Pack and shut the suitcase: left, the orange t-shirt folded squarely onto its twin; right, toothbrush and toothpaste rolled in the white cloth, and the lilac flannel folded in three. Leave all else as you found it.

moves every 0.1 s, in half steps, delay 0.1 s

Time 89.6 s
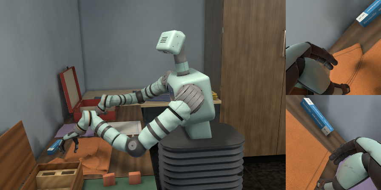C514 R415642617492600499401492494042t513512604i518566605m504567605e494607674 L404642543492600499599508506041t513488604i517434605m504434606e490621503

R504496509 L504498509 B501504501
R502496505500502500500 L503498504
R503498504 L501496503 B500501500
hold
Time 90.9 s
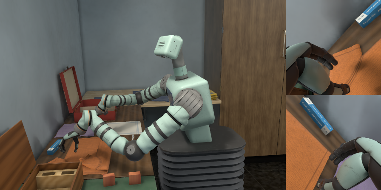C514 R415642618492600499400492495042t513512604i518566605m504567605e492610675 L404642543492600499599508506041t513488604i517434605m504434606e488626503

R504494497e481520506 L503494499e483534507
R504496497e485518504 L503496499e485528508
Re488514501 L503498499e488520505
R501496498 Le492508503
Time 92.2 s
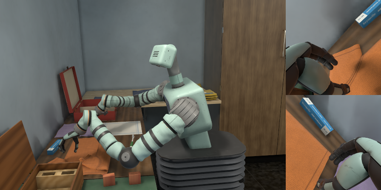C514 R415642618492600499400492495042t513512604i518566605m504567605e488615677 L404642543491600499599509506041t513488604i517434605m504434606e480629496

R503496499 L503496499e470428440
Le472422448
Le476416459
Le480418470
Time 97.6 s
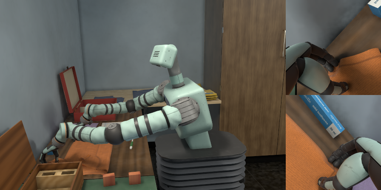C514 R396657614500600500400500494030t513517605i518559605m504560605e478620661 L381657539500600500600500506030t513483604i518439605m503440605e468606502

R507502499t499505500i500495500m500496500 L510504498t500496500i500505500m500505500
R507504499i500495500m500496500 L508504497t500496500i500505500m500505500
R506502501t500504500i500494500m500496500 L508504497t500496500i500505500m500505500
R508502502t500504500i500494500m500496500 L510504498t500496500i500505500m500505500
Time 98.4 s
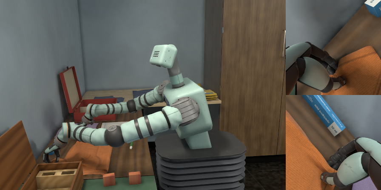C514 R398657614500600500400500494011t513526604i518547605m504551605e479620663 L383657539500600500600500506012t513474604i517448605m503451605e469607500

R506504501t500504500m500495500 Lt500496500i500505500m500505500
Rt500504500i500494499m500495500 Lt500496500i500505500m500505500
Rt499504500i500493498m500495500 L504504497t500496500i500505500m500505500
Rt499505500m500495500 Lt500495500i500506500m500505500
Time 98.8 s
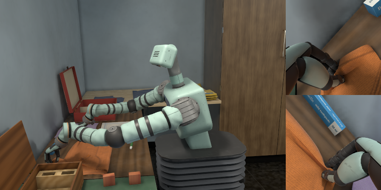C514 R399657614500600500400500494002t513529605i518543606m504545605e480621663 L384657539500600500600500506002t513470605i517454606m503457606e469607498

R500502500t499501500m500495500 Lt500495500i500506499m500506500
Rm500494500 Lt500493499i500507498
Rt500510497i499493497m500497498 L503506499t500491497i500507498m501504498
R503504499t502523492i498486494m500494496 Lt502477491i498515494m501508495
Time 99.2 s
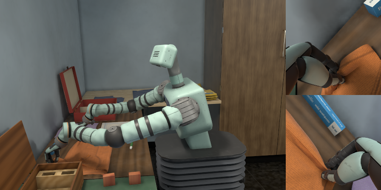C514 R399657614500600500400500494000t513528605i518541605m504541606e480620663 L384657539500600500600500506000t513470606i518457606m503459607e469607499

Rt504534483i496479488m501491493 Lt504466483i497522489m502512493
Rt504536481i496477487m501489493 Lt504463480i496523487m502513492
Lm503513493
Rm502491495 Li496523487
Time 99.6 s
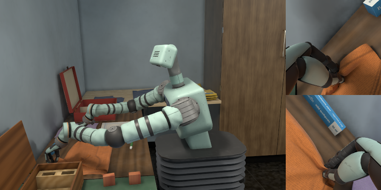C514 R399657614500600500400500494000t513531605i518541605m503540604e480621663 L384657539500600500600500506000t513469605i519458605m502460606e469607499

hold
Rm501490494
Ri496477486 Lm502513492
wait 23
R500498500502500501500 L501494498499500502500
R503494499501500503500 L504484497
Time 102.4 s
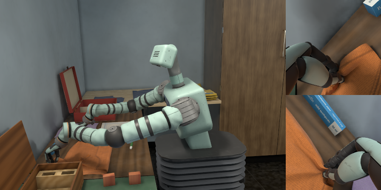C514 R399657614500600500400500494000t512531605i518541605m504539604e480620663 L384657539500600500600500506000t513469605i518458606m503460606e469607498

R503492499500500504500 L505476498500500504500
R504488500501500507500 L509470500
R507486499501500507500 L512468499500500504500
R509486500499500506500 L516466499499500506500
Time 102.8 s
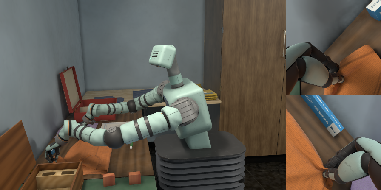C514 R399656614497600500400497494000t512531605i518541605m504539604e480621664 L384653539498600500600502506000t513469605i518458606m503460606e469606496

R509486500499500506500 L521466499501500507500
R510486498499500506500 L522466500501500507500
R510484498500500509500 L527466500499498506500
R513484500500500509500 L533464501499500506500
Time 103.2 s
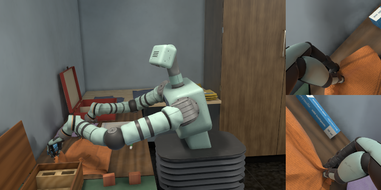C514 R400653614491600500401491494000t512531605i518540605m504539604e483621667 L388645539492600499599508506000t513469605i518458606m503460606e470605489

R515484501500500509500 L539464502500500509500
R516484499500500509500 L544466502500500509500
R519486498499500511500 L550470503498500508500e510496471
R520488501499500511500 L555476503498500508500e510496471
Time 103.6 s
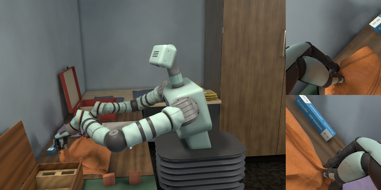C514 R403650614483599500402483494000t512531605i518540605m504539604e486622670 L397638540485599499599515506000t513469605i518458606m503460606e473605481

R520490501500500509500 L557480502501500507500
R520492501500500509500 L557484502501500507500
R520492501499500511500 L559490503498500508500
R521496502499500511500 L559496503498500508500
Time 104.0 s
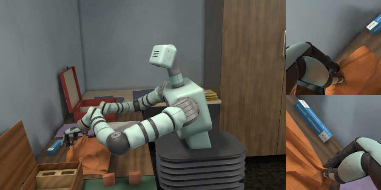C514 R407648615476597499403476494000t512531605i518540605m504539604e490623673 L409634540478597499597522506000t513469605i518458606m503460606e476606475

R521498502499500511500 L558502505500500509500
R520498501499500511500 L555508503500500509500
R518502500500500509500 L550514503498500508500
R516504499500500509500 L546518503499500506500
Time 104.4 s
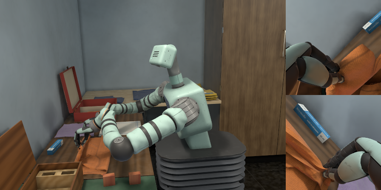C514 R411648615468595498405468494000t512531605i518540605m504539604e494626675 L421635541471596498595530506000t513469605i518458606m503460606e479611472

R514504498500500509500 L541520503499500506500e512520495
R513504500500500509500 L535524502499500506500e512518495
R512506499500500509500 L529526501501500507500e513522497
R511508501500500509500 L524526501499500506500e513522497
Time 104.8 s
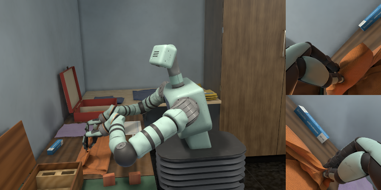C514 R413649615462593498408462494000t512531605i518540605m504539604e497628676 L428639542466594498594534506000t513469605i518458606m503460606e481614471

R509506500500500509500 L520524501499500506500e511520501
R507506499499500506500 L515524501499500506500e509516500
R504506500499500506500 L511524501499500506500
R504506500 L507522499500500504500
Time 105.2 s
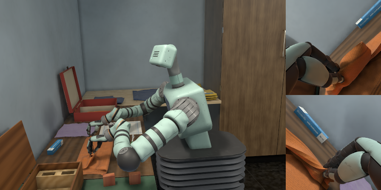C514 R415651615457590498410457494000t512531605i518540605m504539604e500630677 L432645542461592498592539505000t513469605i518458606m503460606e484619470

R503506499500500504500 L505518498500500504500
R503504499500500504500 L504514497
L503506499
hold
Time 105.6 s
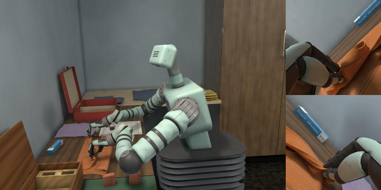C514 R415653615454589498412454495000t512531605i518540605m504539604e502632676 L433650542458591497591542505000t513469605i518458606m503460606e486622470

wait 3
L500498500
hold
hold
L501496498
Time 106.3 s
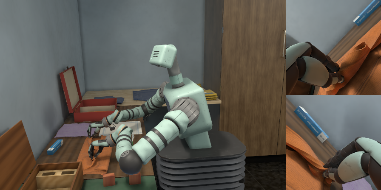C514 R415653615454589498412454495000t512531605i518540605m504539604e502632676 L432651542459591497591542505000t513469605i518458606m503460606e486622470

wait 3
Rt504530485i497481490m500494496 Lt504468484i497520490m501510494
Rt502512494i499499498m500507500 Lt502487494i499503498m500495499
Rt500490499i500519501m500522502 Lt500511500i500483501m500478502
Rt501481500i500524501m501525502 Lt500520500i500480500m500474501
Rt501477500i499523499m501521500 Lt500523500i499476499m500478499
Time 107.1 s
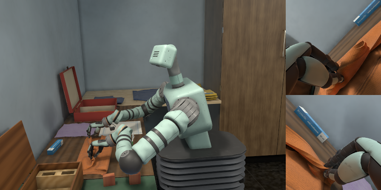C514 R415653615454589498412454495001t512532603i518544605m503546604e502632676 L432651542459591497591542505001t513468604i518455606m503454606e486622470

Rt500485500i500514499m500511499 Lt500515500i499485499m500489498
Rt500494500i500506500m500504500 Lt500505499i500494499m500497498
Rt500499500i500501500
hold
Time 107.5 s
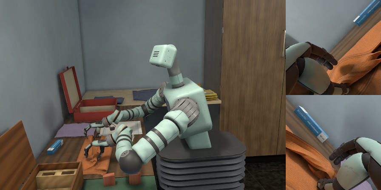C514 R415653615454589498412454495043t513512604i518567605m504567605e502632676 L432651542458591497591542505042t513488604i518434605m503433605e486622470

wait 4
R500496500501500498500
R503496499500500496500 L504496500500500496500
R504496500501500494500 L506496501502500492500
R504496500500500491500 L509496500502500492500
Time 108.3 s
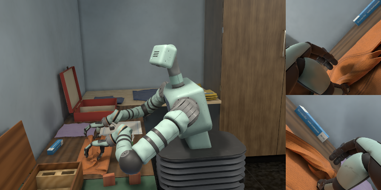C514 R415653615455589498411455495042t513512604i518566605m504567605e502631676 L433651542460592497591540505042t513488604i518434605m503433605e485622470

R507496499501500489500 L509496500501500489500
R509494500502500487500 L512496499500500487500
R512496499501500485500 L513496500501500485500e495492502
R513496500500500482500 L518496500502500483500e495490502
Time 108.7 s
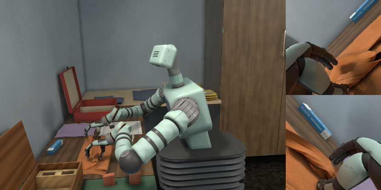C514 R417653615464593498407464494042t513512604i518566605m504567605e499629677 L435650542469595498595531506042t513488604i518434605m503433605e485621471

R518494500501500480500 L521496499502500483500
R522494500502500479500 L527496500500502482500
R527496500502500479500e487480504 L535498502501506480500
R533496501502500479500 L540496505501508480500
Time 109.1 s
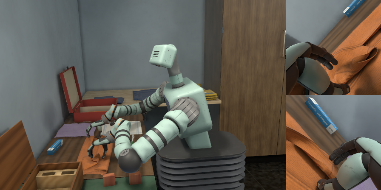C514 R421653615479598499402479494042t513512604i518566605m504567605e497625678 L440650542482598499598518504042t513488604i518434605m503433605e485620470

R539494502502500479500 L544496502501508480500
R539494502502498479500 L542496501500510482500
R535494502501498480500 L533494501498510486500
R528490498500492487500 L525490499498512490500
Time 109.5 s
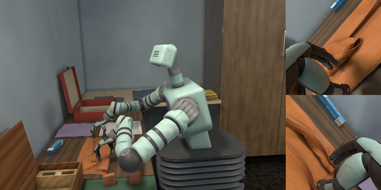C514 R429653616493600500400493493042t513512604i518566605m504567605e497623679 L449650543495600500600505498042t513488604i518434605m503433605e485619469

R520484496501486494500 L521486497500516496500
R516478495501482498500 L519480494501518498500
R515472492500482500500 L517474493501518498500
R513470491500484500500 L514472494500516500500
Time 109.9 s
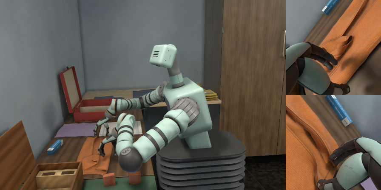C514 R434650615499600500402499482042t513512604i518566605m504567605e497618682 L454647542499600500599501485042t513488604i518434605m503433605e486616465

R508470493500486500500 L511472492500514500500
R504470493500488500500 L506476492500512500500
R504472491498488499500 L505478494500510500500
R504478493498490499500 L504482496500508500500
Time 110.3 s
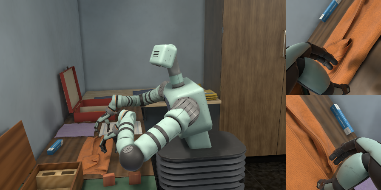C514 R435644614499600500404499472042t513512604i518566605m504567605e496614683 L456642541499600500597501475042t513488604i518434605m503433605e487612461

R502484496500494500500 L502486496
R501488498 L501490498500502500500
hold
L503496499
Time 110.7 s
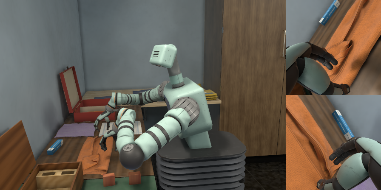C514 R435641613499600500405499468042t513512604i518566605m504567605e495613683 L456640540500600500596500472042t513488604i518434605m503433605e487611461

R503498499
hold
R500496496500498500500t500503500i500499500m500499499 L503498499500502500500t500499500
R496494489500492500500t501514499i500492500m500495499 L502498496500506500500t500490499i500506500m500503500
R493494483500488500500t500504500i500498500m500499500 L501496494500510500500t500498500i500502500m500502500
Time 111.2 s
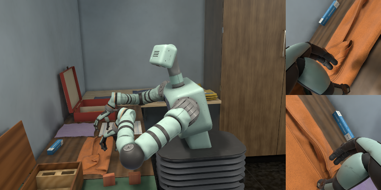C514 R435641612499600500406499467040t513513604i518566605m504566605e495613683 L456640540500600500596500471041t513488604i518434605m503433605e487611460

R491494478500486500500t501514498i500491499m500495500 L501496494500512500500t500492500i500505500m500503500
R489492472500482500500t499495500i500502500m500500501 L499498493500514500500t500502500i500499500m500501500
R488492467500478500500t499495501 L500498491500516500500t500502500
R486492462499476502500t499492501 L500496491500518500500
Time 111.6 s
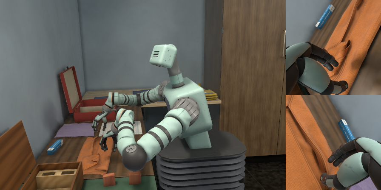C514 R432640607500600500411500455028t513521603i518560605m504563605e491614680 L456640539500600500592500461033t513482604i518438605m503436605e490611458

R485492459499474502500m500501500 L499498488500520500500
R484492452500472500500 L499498488502522501500
R484492447500470500500 L499498488502524501500
R484494443500468500500 L497498487500526500500
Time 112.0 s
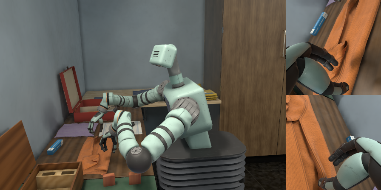C514 R428639595500600501424500435036t512515604i518563605m504564606e483616671 L455640536500600500583501445036t513485604i518436605m503436605e495611453

R484494438497468501500 L497500487500526500500
R484494434497466501500 L497500487500526500500
R484494429500464500500e463510432 L497500487500528500500
R486494426499464502500 L496500487500528500500
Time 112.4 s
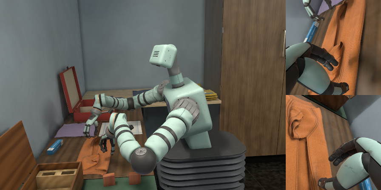C514 R424639581501600500444501417036t512515604i518563605m504564606e475617658 L454640533500600500570500428036t513485604i518436605m503436605e499610449

R489496423499464502500 L496500487500530500500
R492496422499464502500 L495500488499530502500
R493496420497466501500 L495502488499528502500
R495498417498470499500 L495502488500528500500
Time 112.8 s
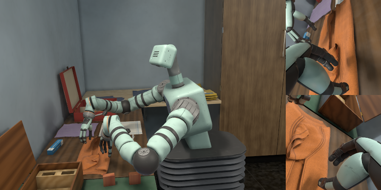C514 R421639563500600500469500405036t512515604i518563605m504564606e468616642 L452641530499600500552500415036t513485604i518436605m503436605e500609448

R497500409499472502500 L496502489500528500500
R496502406499476502500 L496504489500528500500
R496506406499478502500 L496504491500526500500
R497508413499480502500 L495502493500524500500
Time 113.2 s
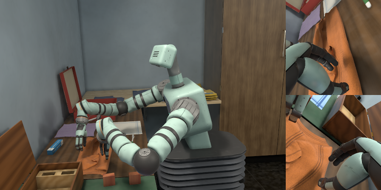C514 R419640542501600501489501401036t512515604i518563605m504564606e464612621 L451643527500600501533501406036t513485604i518436605m503436605e501609448

R498510425499482502500 L496504494498522499500
R498512441497484501500 L496510494497520501500
R500516460497488501500 L496518494499520502500
R501522471499490502500 L497526496500518500500
